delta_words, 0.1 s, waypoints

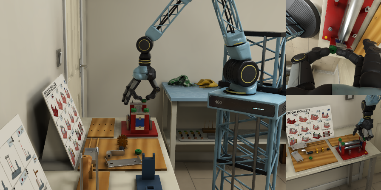R 12 411 1794, 0 100 0, -97 0 -25, 18, tips 0 -22 159, 30 98 175, 0 18 161, -30 96 175. Base. Camera 1404, 0 21 98, 100 -2 0

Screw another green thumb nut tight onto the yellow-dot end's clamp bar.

R right 2 away 1 cw 24 close 14t500515491i500498500m500476485r500500500 B499500500
